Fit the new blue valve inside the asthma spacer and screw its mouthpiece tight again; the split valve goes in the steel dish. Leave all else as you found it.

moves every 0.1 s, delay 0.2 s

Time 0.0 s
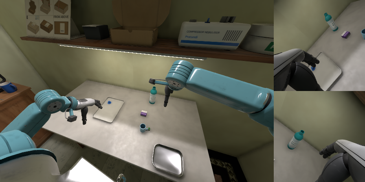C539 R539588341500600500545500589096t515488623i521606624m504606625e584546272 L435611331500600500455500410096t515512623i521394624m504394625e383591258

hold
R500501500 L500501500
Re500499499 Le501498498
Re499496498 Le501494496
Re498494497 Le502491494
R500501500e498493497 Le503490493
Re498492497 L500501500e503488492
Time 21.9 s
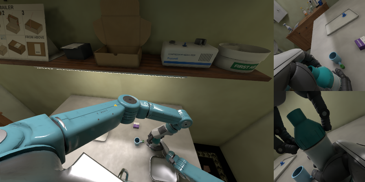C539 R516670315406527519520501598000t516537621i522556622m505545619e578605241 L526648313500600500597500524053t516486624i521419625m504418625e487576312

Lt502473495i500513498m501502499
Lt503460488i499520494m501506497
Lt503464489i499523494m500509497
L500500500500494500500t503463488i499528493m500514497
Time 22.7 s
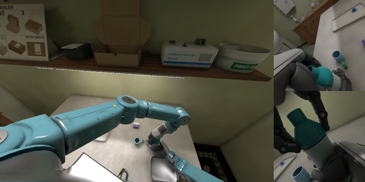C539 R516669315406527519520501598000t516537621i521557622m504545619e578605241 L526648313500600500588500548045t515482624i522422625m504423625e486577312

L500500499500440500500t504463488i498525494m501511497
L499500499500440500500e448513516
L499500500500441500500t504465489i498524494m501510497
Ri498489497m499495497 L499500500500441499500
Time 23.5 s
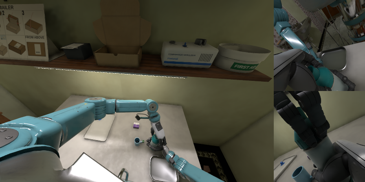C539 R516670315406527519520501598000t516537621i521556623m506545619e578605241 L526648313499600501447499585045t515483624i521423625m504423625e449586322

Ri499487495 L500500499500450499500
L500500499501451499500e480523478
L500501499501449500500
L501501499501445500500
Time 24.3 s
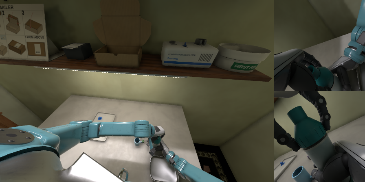C539 R516670315406527519520501598000t517537621i521556622m506544619e578605241 L527648312500600499421500439045t515483624i522423625m504423625e433604304

L500500500501449501500t503478495i498515497m500507499
L500500499501471501500t500496500i500503500m500501500
Lt499500500i501499500m500499500
L500500499500499501500t499501500i501499500m500498500
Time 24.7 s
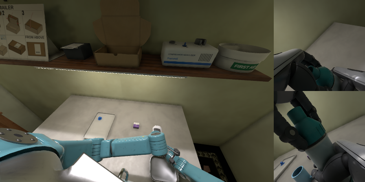C539 R516670315406527519520502598000t517537621i521556622m506544618e578605241 L527648313501600500486500401046t516483624i521422625m504423625e449614287

Lt499501500i500498500m500498500
Lt500502500i500498500m500497500
Lt500508499i499493500m500492500
Lt500506500
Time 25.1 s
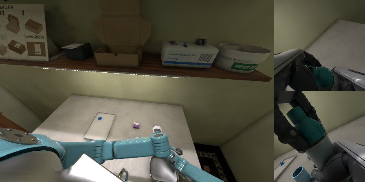C539 R516670315406527519520501598000t517537621i521556622m506544618e578605241 L527648312500600500489500401051t515486625i522420626m504420625e452615285

Li499497500m500497501
Rt501524490 Lt501500500i499501500m500501500
Lt500499500
hold
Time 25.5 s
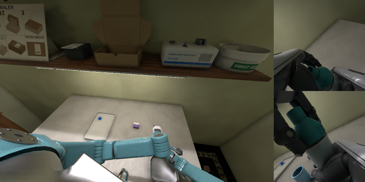C539 R516670315406527519520501598000t517537621i521556622m506544618e578605241 L527648312500600500489500401063t515492625i521414626m504414625e452615285

Lm500501500
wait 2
L500500501500524500500t500503500i500497500m500497500e479495517
L500500501500549500500
L498500500500559500500m500497500
L499500499499560500500e460471543
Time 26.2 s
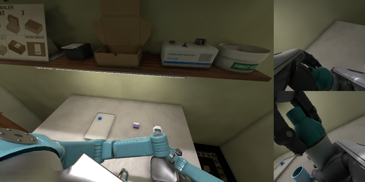C539 R516670315406527519520501598000t516537621i521556622m506544618e578605241 L527648313500600500476500403062t515492625i521415626m504415625e448614288

L500500499499560500500
L500499500499560500500
L499499501499556499500
L499499502499552499500
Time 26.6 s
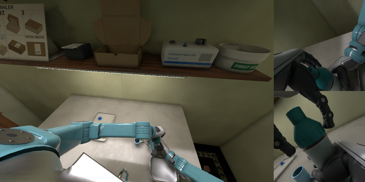C539 R516669315406527519520501598000t516537621i521556622m506544618e579605241 L527648312499600501416499446066t515494624i521412626m504412625e433603305

L499499501499550499500
L500499501499549500500
L500499501499551500500
L501499501499555500500
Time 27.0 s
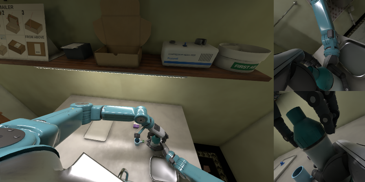C539 R516669315406527519520501598000t516537621i521556622m506544618e579605241 L526648312499600501405499531066t515494624i521412626m504412625e434589319

L501499500499558500500
L501499500499560500500
L500500500499560501500e562485494
L500500500500560501500e561481491
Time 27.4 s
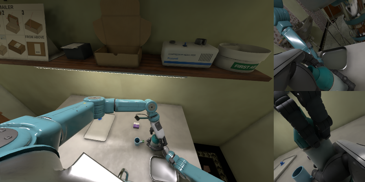C539 R516669315406527519520501598000t516537621i521556622m506544618e579605241 L526648313500600501445499584066t515494624i521412626m504412625e451585322

L501499500501560501500
L501499500501560501500
L500499500500560501500t500497500i500503500m500503500
L500499501501560501500t500495500i500502500m500502500
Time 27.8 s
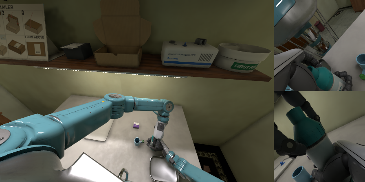C539 R516669315406527519520501598000t516537621i521556622m506544618e579605241 L526648313501600500539500592066t515494624i521412626m504412625e475578318

L500500501501553501500t500499500i500499500m500501500
L500500500501531501500t500496500i500504500m500505500
L500500500500511500500t500491500i500510500m500510500
Lt500489500i500511500m500512500
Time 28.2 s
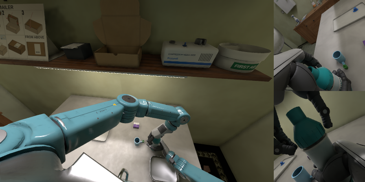C539 R516669315406527519520501598000t516537621i521556622m506544618e579605241 L526648313500600500595500532062t515491625i521414626m504414625e487575313

L500500500t500490500i500511500m500510500
Lt501490498i500505499m500502499
Lt502475495i500513497m501505498
Lt503462488i499521494m501510496
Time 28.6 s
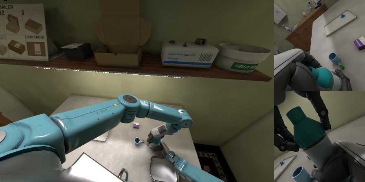C539 R516669315406527519520501598000t516537621i521556622m506544618e579605241 L526648313500600500597500523048t515486625i521423626m504423626e487575312

L500500500500492500500t503465490
L500500500500471500500t503462488i499526493m500515496
L499500500500451500500t503463488e487505507
L499500500500442500500
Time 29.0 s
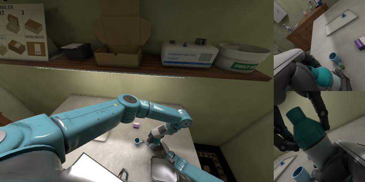C539 R516669315406527519520501598000t516537621i521556622m506544618e579605241 L526648313500600500596500527045t515483624i521423625m504422625e487575312

L499500500500440500500
L499500499500440500500e455511519
L500500499500441500500
L500500499499441500500
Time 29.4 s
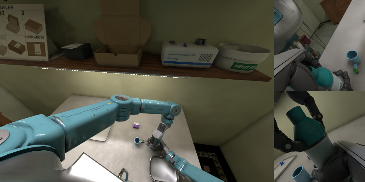C539 R516670315406527519520501598000t516537621i521556622m506544618e578605241 L526648313500600501549499587045t515483624i522423625m503423625e477579317

L500500500499440499500
L500500500500440499500
L500500500500442500500e446505500
L500500499500446499500
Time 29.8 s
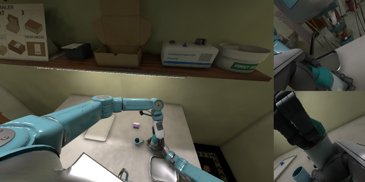C539 R516670315406527519520501598000t516537621i521556622m506544618e579605241 L526648313499600501465499594045t515483624i522423625m503423625e454584322

L500500499500451499500e464510491
L500500499500453499500t503464489i499525494m501514497
L500500500500452500500
L501500500500451500500
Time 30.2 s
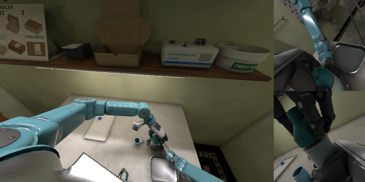C539 R516669315406527519520502598000t516537621i521556622m506544618e579605241 L526648312499600500409499541045t515483624i522423625m503423625e436587321

L501500500500447500500
L501500500501442500500t504465489i498523494
L501500500501439500500
L501500500501439500500
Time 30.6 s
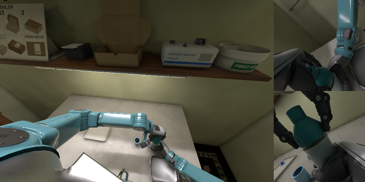C539 R516669315406527519520502598000t516537621i521556622m506544618e579605241 L527647312500600499405499470045t515483624i522423625m504423625e431598311

L500499501500440501500
L500498500500447501500
L500496499500469501500
L500495499t503465490i498522495m501513497
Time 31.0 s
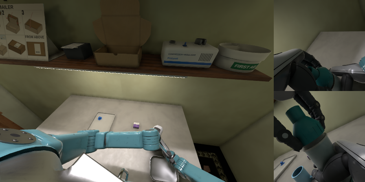C539 R516669315406527519520502598000t516537621i521556622m506544618e579605241 L527647313501600500462500407045t516483624i522423625m504423625e444612293

hold
L501499499500500501500
Lt502466490
hold
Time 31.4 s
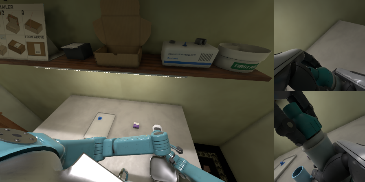C539 R516669315406527519520501598000t516537621i521556622m506544618e579605241 L527645313501600500489500401045t516483624i521423625m504423625e452614288

hold
L500490500
Rt501518493i500491497 L500481501500502500500
Rt500506498i500497499m500499499 L499481505500508500500e495493513
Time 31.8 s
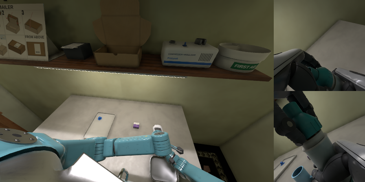C539 R516669315406527519520501598000t516537621i521556622m506544618e579605241 L527645313500600500489500401045t516483624i520423625m504423625e452614288

Rt500499500i500501500m500501500 L497488511500516500500e484492519
Ri499502500m500502500 L495494517500525500500e474490523
Rt501500500i499502500m500502501 L494498520500531500500e466487526
Rt501500500i500502500m501503501 L494500522500533500500e464482527
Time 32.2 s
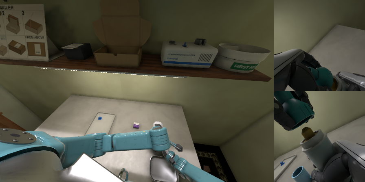C539 R516670315406527519520501598001t516534621i522556622m506544618e578605241 L526639315500600500477500403045t516483624i520423625m504423625e450612293

Rt500495501i500507501m502511503 L494500522500534499500
Rt499485502i500518502m502518504 L494500522499535499500
R501500499t499476502i500521502m501526505 L494501522499535500500
R508498498t500478502i499519502m500527505 L495501523500535500500
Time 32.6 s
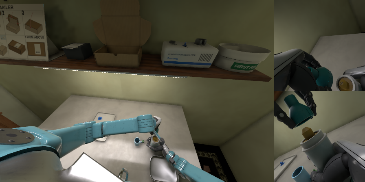C539 R516670315406527519520501598009t516532622i522562623m507549619e578605241 L524639324499600500435500424045t516483624i520423625m504423625e436605304

R516495497t500489501i499510501m498519503 L495500523500535499500t501465490m501513496
R520494497i499503500m498512500 L494500523499534499500
R521494496500500499500m497506500 L494500523499534500500
R520493496500500498500 L494500523500533500500
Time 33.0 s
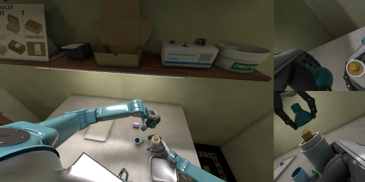C539 R520669314406527519520501598060t515508624i521586626m507579626e582604240 L522639333499600501406499466045t516483624i520423625m504423625e428594314

R519491497499499496500 L495500521500530500500
R518486498499498490500 L496500515499524499500
R515481498498497483500 L498500510499518499500
R512477499497496477500 L499500505500510500500
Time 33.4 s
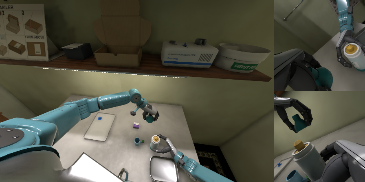C539 R527666313406530519520501598062t515508624i521585625m504585625e590601238 L519639341499600501400499507045t515483624i520423625m503423625e430586321

R509476499497495474500 L500500502
R506476499497495473500
R503478499496495473500t500503500i500497500m500497500
R499480500496496472500t500509500i500491500m500491500
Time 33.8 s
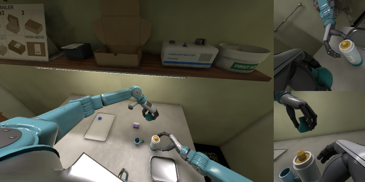C539 R534658312420558513515500599062t515508624i521585625m504585626e602593231 L519639345500600500404500528045t515483624i520423625m503423625e434585322

R495481501497496472500t500512500i500488500m500488500
R490482502498497473500t500511500i500488500m500488500
R487484502498498473500t500509500i500495500m500494500
R484487502498498473500t500503500i500496500m500496500
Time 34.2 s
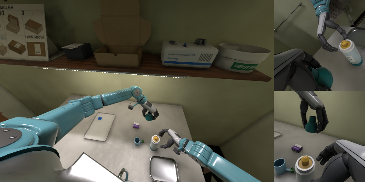C539 R535650312449586505509500600046t515515625i521577625m504577626e603594230 L519639345500600500404500528045t515483624i520423625m503423625e434585322

R482491501498498474500t500503500
R481496501498498478500t500504499i500496499m500497499
R482500500499498483500t500501500i500499500m500499500
R489501500500499491500
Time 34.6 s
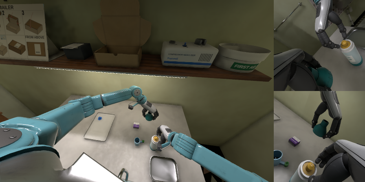C539 R530645312485599501505500600032t515523625i521570625m504570626e594594242 L519639345500600500404500528045t515483624i520423625m504423625e434585322

R497501500500500497500m500501500
hold
hold
R500502500
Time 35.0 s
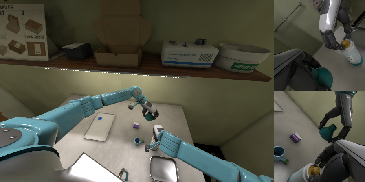C539 R526645313500600500504500600030t515524624i521569625m504569626e588595249 L519639345500600500404500528045t515483624i520423625m503423625e434585322

R501504500t500504500i500498500m500497500
R501504500t500506500i500496500m500495500
Ri500496500m500495500
Rt500505500i500496500m500495500
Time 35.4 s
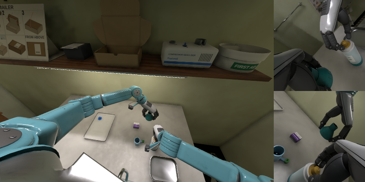C539 R526645313500600500504500600029t515525625i521569625m504569625e587595248 L519639345500600500404500528045t515483624i520423625m503423625e434585322

Rt500505500i500501500m500495500
Rt500505500m500495500
Rt500503500m500495500
Rt500505498i500496499m500499499
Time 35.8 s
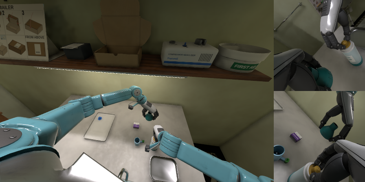C539 R526646313500600500504500600018t515531625i521565625m504562625e587595248 L519639345500600500404500528045t515483624i520423625m503423625e434585322

Rt501510496i500492498m500498498
Rt501514496i500491498m500497498
Rt501511497m500495498
Rt500507498i500495499m500496498
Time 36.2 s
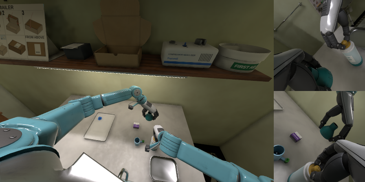C539 R526646313500600500504500600015t515533624i521564625m504561625e587595248 L519639345500600500404500528045t515483624i520423625m503423625e434585322

Rt500505498i500496499
hold
Rm501497499
R500498500
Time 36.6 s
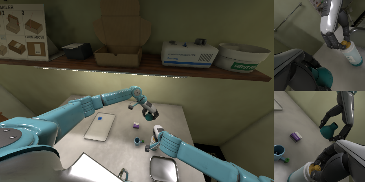C539 R526646313500600500504500600012t515535624i521562625m504561625e587595248 L519639345500600500404500528045t515483624i520423625m503423625e434585322

R500490499
R501482498500499500500e506492504
R504483489500495500500e513491499
R507490478500491500500e520493490
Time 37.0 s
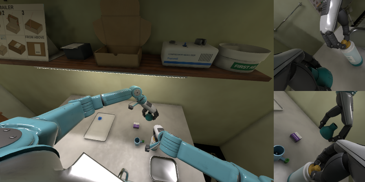C539 R526645313500600500504500600012t515534624i521562625m504561625e588595248 L519639345500600500404500528045t515483624i520423625m503423625e434585322

R510497467500487500500e526494480
R511503461500484500500
R512512459499484500500
R511521460499485500500t500508498i499495499m500496499
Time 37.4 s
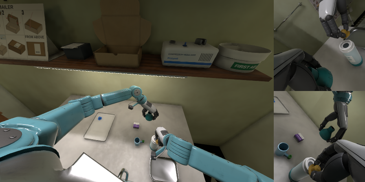C539 R528639306500600500495500600012t515534624i521562625m504561625e596591244 L519639345500600500404500528045t515483624i520423625m504423625e434585322

R510531465499488500500t500509497i499494498m500495498
R508538472500491500500t500506499i499497499m500496499
R506541480500494500500i500497499e503507480
R504539486500496500500e498507487
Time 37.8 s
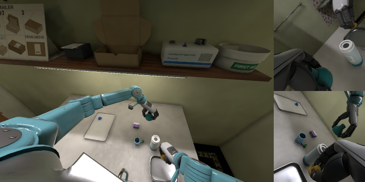C539 R533646289500600500472500596012t515534624i521562625m504561625e605591231 L519639345500600500404500528045t515483624i520423625m504423625e434585322

R502532491
R501523494
R501512497
hold
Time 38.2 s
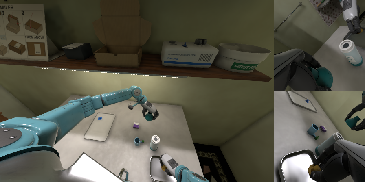C539 R535664281501600500465500594012t515534624i521562625m504560625e605594224 L519639345500600500404500528045t515483624i520423625m504423625e434585322

hold
hold
R500509500
R500518500500499501500 Li500522495m501514496
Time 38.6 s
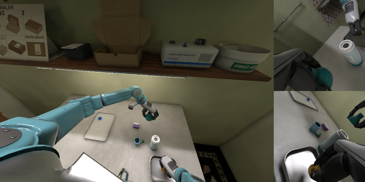C539 R535667280500600500465500594012t515534624i521562625m504560625e604595223 L519639345500600500404500528045t515483624i520423625m504423625e434585322

R500521500
R500518500500500500500t500505499m500498499
R499511500t500502500i500499500m500499500
Rt500499500i500501500m500501500
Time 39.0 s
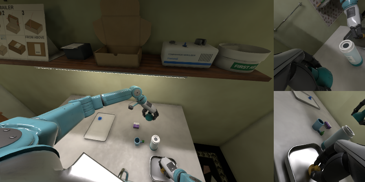C539 R535674280500600500464500593012t515534624i521562625m504560625e602597222 L519639345500600500404500528045t514483624i521423625m504423625e434585322

Rt500499500i500502500m500501500
Rt500498500i500502500m500502500
Rt500498500i500503500m500503500
Rt500494500i500506500m500507500
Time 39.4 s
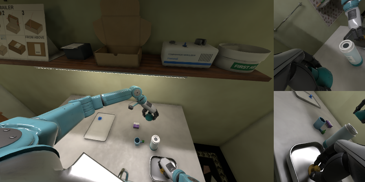C539 R535675280500600500464500593015t515532625i521563625m504562626e601599222 L519639345500600500404500528045t514483624i522423625m504423625e434585322

Rt500493500
hold
Ri500500501
Ri500500501 Lt503466490
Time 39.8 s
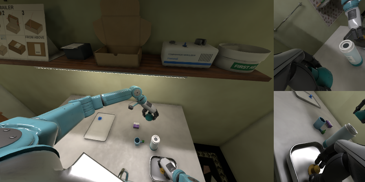C539 R535675280500600500464500593028t515526625i521569625m504568626e601599222 L519639345500600500404500528045t514483624i522423625m504423625e434585322

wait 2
R500490500
R500480500
R501471500e511488505
R500465500
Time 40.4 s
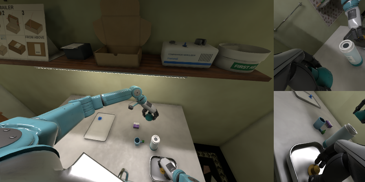C539 R535674280500600500464500593030t515524625i521569626m504569626e602598222 L519639345500600500404500528045t514483624i522423625m504423625e434585322

R500459500
R500454501
R500454500
R500459500e509483510
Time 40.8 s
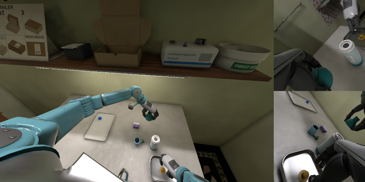C539 R535659280500600500464500593030t515524625i521569626m504569626e606593223 L519639345500600500404500528045t514483624i522423625m504423625e434585322

R500468500 Lt504466490m501514495
R500477500
R500487500
hold
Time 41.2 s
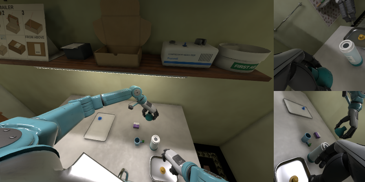C539 R535642280500600500464500593030t515524625i521569626m504569626e611586226 L519639345500600500404500528045t514483624i522423625m504423625e434585322

Lt504464489i498523495m501514496
hold
B500500501
B501504506
